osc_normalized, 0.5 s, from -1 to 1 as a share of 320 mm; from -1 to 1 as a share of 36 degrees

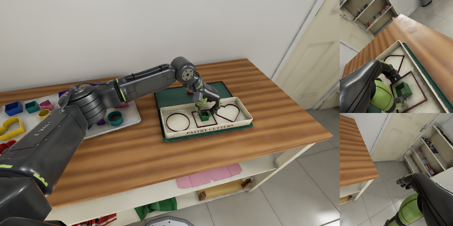R 330 -484 270, 1 0 -100, 87 -49 1, 96, tips 15 -12 123, 21 106 124, 4 106 125, -13 107 122, -28 104 102. L 539 -57 50, -1 0 -100, -37 93 0, 38, tips 15 -20 125, 24 -73 126, 6 -73 126, -10 -40 65, -22 -39 58. Base. Head 10 48. Camera 99 11 515, 65 12 -75, 17 -98 0

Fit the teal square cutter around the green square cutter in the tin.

[0.000, -0.001, -0.001, 0.000, 0.000, 0.000, -1.00, 0.000, 0.000, 0.000, 0.000, 0.000, 0.000, 0.000, 0.000, 0.000, 0.000, 0.000, 0.000, 0.000, 0.000, 0.000, -0.007, 0.075, 0.115, 0.002, 0.000, 0.107, 0.01, 0.000, 0.016, 0.000, 0.000, -0.016, 0.000, 0.000, -0.015, 0.000, 0.000, 0.000, 0.000, 0.000, 0.000, 0.000, 0.000, 0.000, 0.000, 0.000, 0.000]
